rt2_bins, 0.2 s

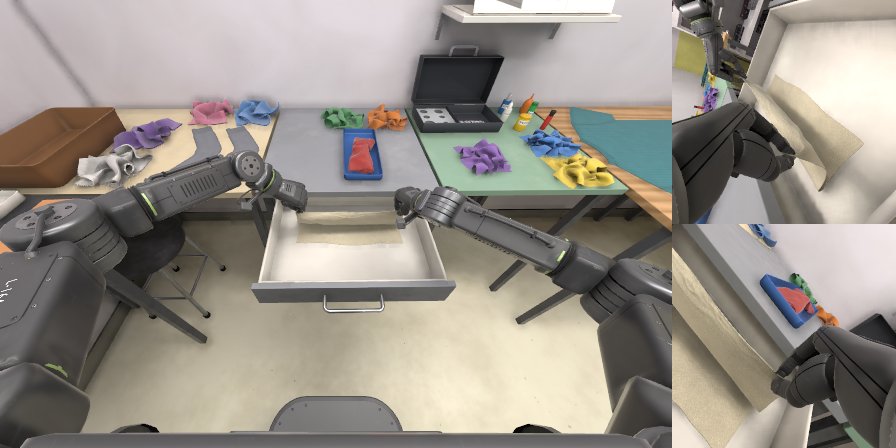R 606 -179 780, 26 0 -96, 93 26 25, 0, tips 13 35 103, 15 44 104, 5 38 53, -9 36 47, -18 35 42. L 605 109 785, 34 0 -94, 13 99 5, 0, tips 10 -38 102, 15 -43 104, 5 -38 52, -9 -36 47, -18 -35 43. Base. Head 0 49. Camera 132 0 1268, 66 0 -75, 0 -100 0

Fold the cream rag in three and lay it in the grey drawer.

0 119 128 121 128 128 128 255 128 128 128 128 128 128 128 128 128 128 128 128 128 128 128 120 128 121 128 128 128 255 128 128 128 128 128 128 128 128 128 128 128 128 128 128 128 128 128 128 128 128
